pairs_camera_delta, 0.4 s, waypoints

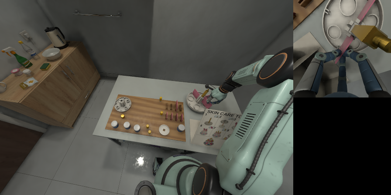R 490 34 761, -5 55 83, 94 -25 23, 1, tips 0 -10 146, 6 5 146, -6 5 147. Base. Camera 1559, 0 -56 -83

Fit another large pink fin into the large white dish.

position x=-1 y=+17 z=+26 rotation rx=+0.1 ry=+0.1 rz=+0.0 grip=-1 thumb thumb_x=+0 thumb_y=+6 thumb_z=-3 index index_x=-8 index_y=-5 index_z=-5 middle middle_x=+7 middle_y=-5 middle_z=-5 | base forward=+0 left=+0 turn_left=+0.0
